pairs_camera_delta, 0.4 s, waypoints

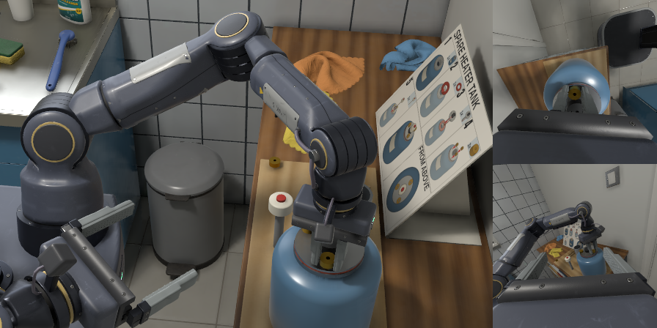R -109 95 798, 70 -35 63, 67 64 -39, 110. L 124 145 1038, -2 75 66, -93 -26 27, 24. Base. Camera 1773, 2 -75 -66

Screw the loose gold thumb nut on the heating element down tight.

R: position x=+0 y=+0 z=+0 rotation rx=+0.0 ry=+0.0 rz=+0.0 | L: position x=-2 y=-1 z=+1 rotation rx=-0.7 ry=+26.2 rz=+22.9 grip=-5 | base forward=+0 left=+0 turn_left=+0.0
